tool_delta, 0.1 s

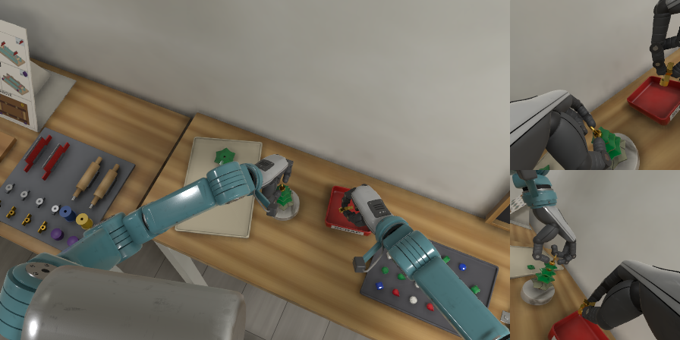R 128 1018 409, -31 91 28, -17 -34 92, 0, tips 16 37 124, 17 54 125, 6 45 63. L -10 1044 471, 19 98 -8, -46 2 -89, 10, tips 17 -29 106, 18 -65 107, 7 -43 74. Base. Camera 2038, -6 89 44, 100 7 0

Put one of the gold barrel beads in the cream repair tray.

R500500500500500500501t501509497i501491496m500500500 L500500502500500500493t500495500i500504500m500500501
